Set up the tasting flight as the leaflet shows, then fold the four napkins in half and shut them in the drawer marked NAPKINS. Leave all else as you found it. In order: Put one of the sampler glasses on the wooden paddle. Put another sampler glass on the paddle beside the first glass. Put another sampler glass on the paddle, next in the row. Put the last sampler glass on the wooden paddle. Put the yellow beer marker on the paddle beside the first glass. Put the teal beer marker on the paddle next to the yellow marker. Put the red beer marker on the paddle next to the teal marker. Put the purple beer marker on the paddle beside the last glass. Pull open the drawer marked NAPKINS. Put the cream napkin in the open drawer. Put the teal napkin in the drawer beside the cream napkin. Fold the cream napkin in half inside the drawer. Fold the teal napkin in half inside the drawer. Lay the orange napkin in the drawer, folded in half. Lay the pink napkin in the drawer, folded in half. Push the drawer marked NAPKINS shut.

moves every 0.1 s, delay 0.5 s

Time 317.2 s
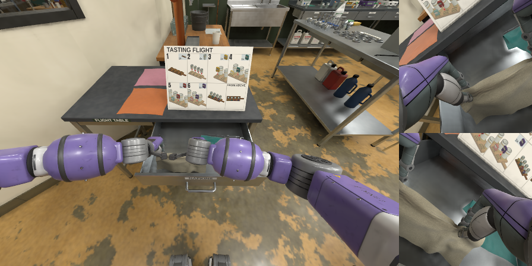C549 R499636336500600500500500600000t514535625i522548625m504550625r488547622e571582288 L459636336500600500499500400000t516460625i522447626m504451627r487453622e399558277 E500550

R500500510 L500500510
R500500505 L500500505
hold
hold
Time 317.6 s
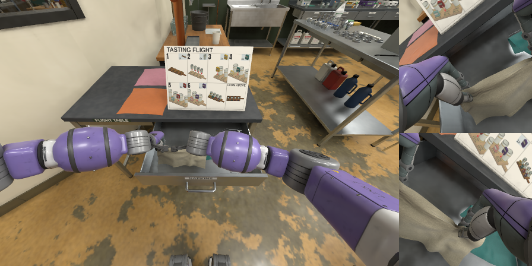C549 R499636343500600500500500600000t514535625i522548625m504550625r488547622e569580290 L459636343500600500499500400000t516460625i522447626m504451627r487453622e401558280 E500550

hold
L500500500
R500498500 L500497500
R500493501501500500500 L500493501501500500500
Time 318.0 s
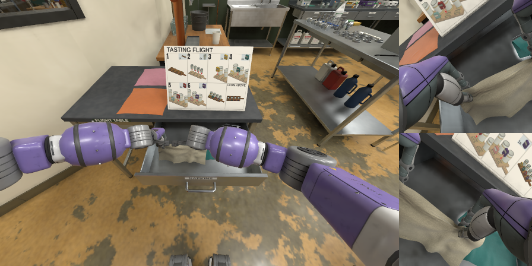C549 R499636347500600500500500600000t514535625i522548625m504550625r488547622e568579291 L459636347500600500499500400000t516460625i522447626m504451627r487453622e402558281 E500550

R500486501502500500500 L499487501502500500500e496492500
R500480501503500500500 L499481501503500500500e495490500
R500477502503500500500 L500477502504500500500e495490499
R501478503503500500500 L500477502504500500500
R500481506504500500500 L500480506504500500500
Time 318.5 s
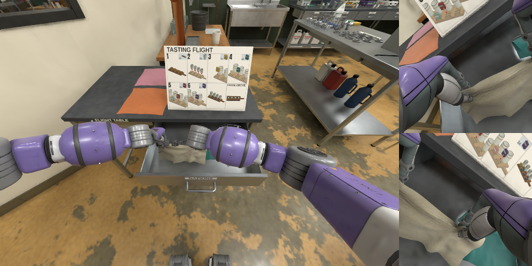C549 R499635347500600500500500600000t514535625i522548625m504550625r488547622e568579291 L459635347500600500499500400000t516460625i522447626m504451627r487453622e402558281 E500550

R501486511505500500500 L500486511504500500500
R500491517505500500500 L500492517505500500500
R501495521505500500500e496494506 L500495521505500500500
R500497522505500500500e496494505 L500497522505500500500
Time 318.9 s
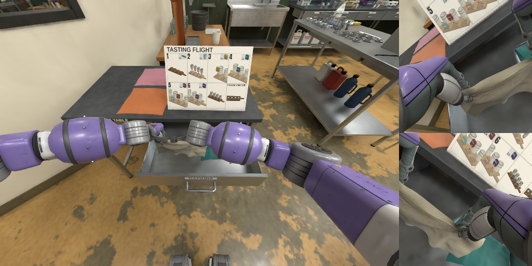C549 R499627348500600504500496600000t514535625i522548625m504550625r488547622e570577292 L459627348500600505499505400000t516460625i522447626m504451627r487453622e400555281 E500550

R500497522506500500500e495496504 L500497523506500500500
R500499521506500500500e494498503 L500499521506500500500
R500502518505500500500e495499502 L500502518505500500500
R500506515 L500505515
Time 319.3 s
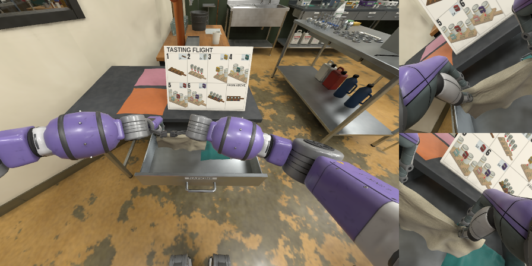C549 R499622353500599511500489599000t514535625i522548625m504550625r488547622e570575293 L459622353500599511499511401000t516460625i522447626m504451627r487453622e400553281 E500550

R501511510 L500511510
R501514506501500500500 L500515506
R500515504 L500516504
R500515502 L500514502
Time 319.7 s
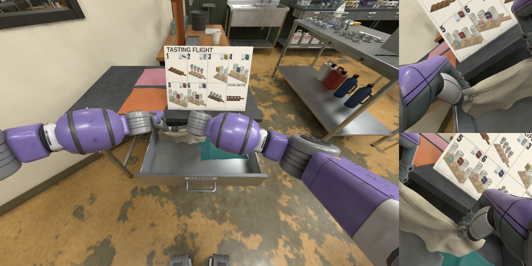C549 R499621363500598519500481598000t514535625i522548625m504550625r488547622e568573295 L460621363500598519499519402000t516460625i522447626m504451627r487453622e403554284 E500550

R500515500 L499515500
R500515499 L500515499e504506501
R500514498 L500514499e504505501
R500513496 L500512496e502505499
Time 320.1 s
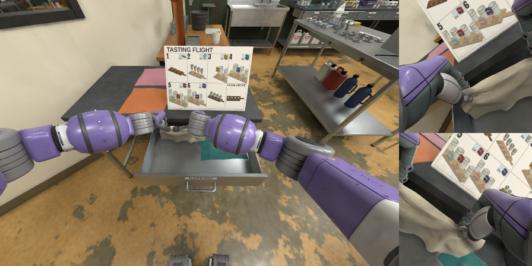C549 R499625367500598521500479598000t514535625i522548625m504550625r488547622e566574295 L460626367500598520499520402000t516460625i522447626m504451627r487453622e406557285 E500550

R500511494 L499511493
R500508491 L499508490
R501505488 L500505488
R500504485 L500504486
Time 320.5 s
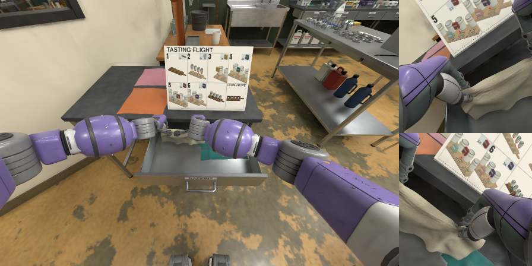C549 R499632367500598521500479598000t514535625i522548625m504550625r488547622e564577294 L460632367500598520499520402000t516460625i522447626m504451627r487453622e408560286 E500550

R500502483499500500500e507502497 L500502484
R500501482498500500500 L499501482499500500500
R500500482498500500500 L499500481498500500500
R500501481497500500500 L500500481497500500500
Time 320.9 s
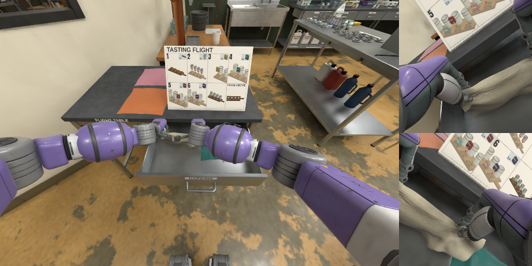C549 R499636363500598521500479598000t514535625i522548625m504550625r488547622e564579292 L459636363500598520499520402000t516460625i522447626m504451627r487453622e407563284 E500550

R500500481 L500500481
R500500482498500500500 L500501481498500500500e494497495
R500500481498500500500 L500501482498500500500
R500500482498500500500 L500500483498500501500
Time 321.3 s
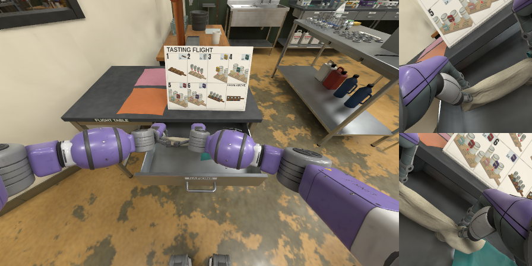C549 R499636357500598520500480598000t514535625i522548625m504550625r488547622e567580291 L459636357500598520499520402000t516460625i522447626m504451627r487453622e405563281 E500550

R500501482498500500500e505502498 L500501482497500500500
R500503483498500500500e504501498 L499502482
R500505484497500500500 L500505483498500500500
R500507485 L500507486498500501500
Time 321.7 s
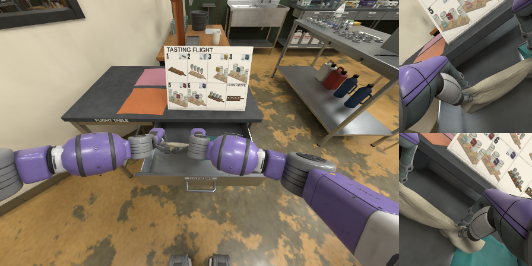C549 R499637349500599517500483599000t514535625i522548625m504550625r488547622e569582288 L459637349500599517499517401000t516460625i522447626m504451627r487453622e402563278 E500550

R500509486498500499500 L500510487497500500500
R500510487498500499500 L499510487
R500510489497500500500 L499510488498500500500
R500511489 L500510489498500500500
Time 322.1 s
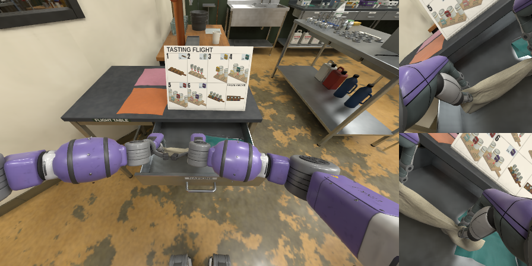C549 R499637341500599514500486599000t514535625i522548625m504550625r488547622e572583286 L459637341500599514500514401000t516460625i522447626m504451627r487453622e399562275 E500550

R500511491498500500500 L501511491498500500500
R500511492498500500500 L500511492498500500500
R500511492498500500500 L500511492498500500500
R500509493 L500510493e501502501
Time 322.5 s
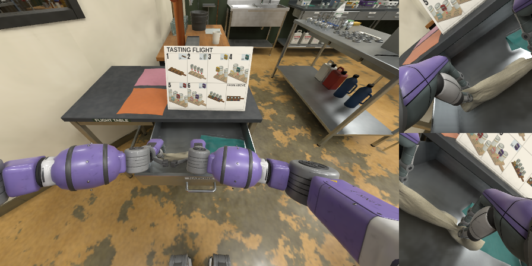C549 R499642335500599510500490599000t514535625i522548625m504550625r488547622e572586284 L459641335500599511500511401000t516460625i522447626m504451627r487453622e398564273 E500550

R500508495 L500509495
R500507496 L499506497
R500505497 L499505498
R500503498 L499503499
